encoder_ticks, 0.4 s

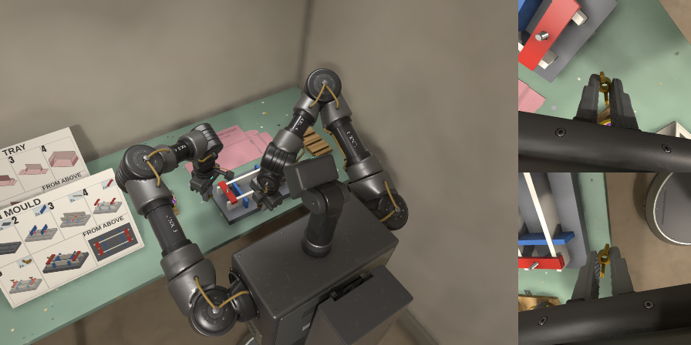R joints 121 6 -104 136 -69 6 122, 378 -79 146, 20 -2 -98, -97 -11 -19, 14. L joints 111 5 -111 92 -70 21 26, 524 52 124, -1 0 -100, -49 87 0, 14. Torso joints 705. Base. Camera -260 383 1197, 55 -38 -75, -54 -84 3
3422,2118,860,3594,1266,2113,3433,14,3316,2105,781,3092,1252,2290,2344,14,705,0,0,2048

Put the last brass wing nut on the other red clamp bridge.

3404,2342,802,3513,1254,2182,3048,0,3310,1961,774,2911,1250,2348,2708,0,706,0,0,2048
